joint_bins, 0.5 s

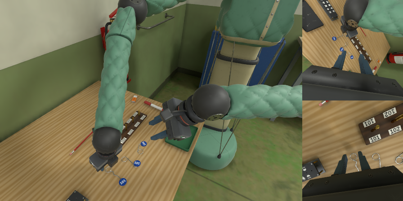R joints 80 31 -123 54 93 -63 -46, 937 -436 36, -7 -24 -97, -96 28 0, 34. L joints 60 7 -68 72 -103 60 1, 862 -267 241, 4 -66 -75, -79 -48 38, 39. Torso joints 888. Camera 1190 -146 640, -72 -30 -62, -40 92 2

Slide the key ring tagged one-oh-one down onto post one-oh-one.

121 124 129 119 126 132 117 78 128 128 128 128 128 128 128 91 128
